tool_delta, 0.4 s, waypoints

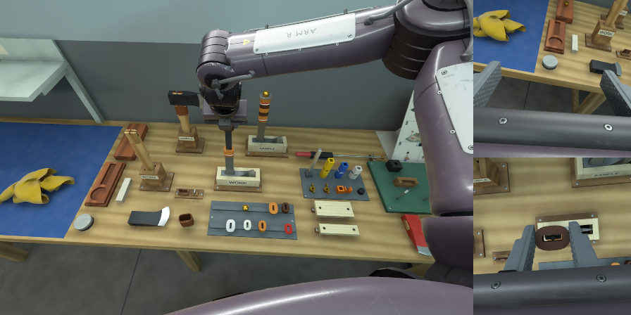R -24 446 473, 2 89 45, 100 0 -5, 35. L -572 455 9, 4 42 91, 99 -10 1, 110. Base. Head -13 52. Camera 759, 0 79 62, 100 0 0

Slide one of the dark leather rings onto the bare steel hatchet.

R484501532500500500495 L500500500500500500500 B500500500
